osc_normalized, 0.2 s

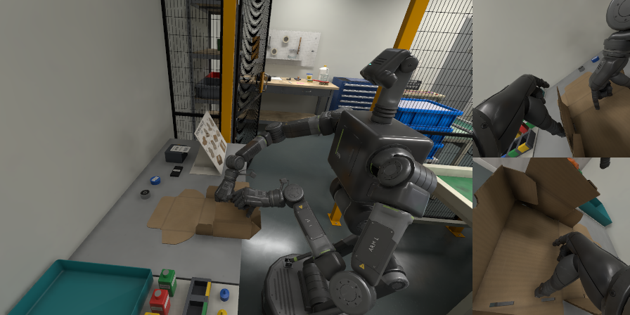R 507 -38 813, 1 1 -100, 34 94 2, 73, tips 15 -15 122, 16 103 125, 6 44 74, -10 40 66, -22 39 60. L 455 96 950, 58 -5 -82, -81 6 -58, 69, tips 13 10 124, 16 -105 124, 6 -43 74, -10 -41 66, -22 -39 59. Base. Camera 451 715 1523, 3 -87 -49, -100 -6 5

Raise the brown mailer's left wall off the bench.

[0.000, -0.002, 0.000, 0.000, 0.000, 0.000, -0.22, 0.000, 0.000, 0.000, 0.000, 0.000, 0.000, 0.000, 0.000, 0.000, 0.000, 0.000, 0.000, 0.000, 0.000, 0.000, -0.026, -0.100, -0.055, 0.003, 0.009, -0.003, -0.47, 0.001, 0.008, 0.000, 0.000, 0.000, 0.000, 0.000, 0.000, 0.000, 0.000, 0.000, 0.000, 0.000, 0.000, 0.000, 0.000, 0.000, 0.000]
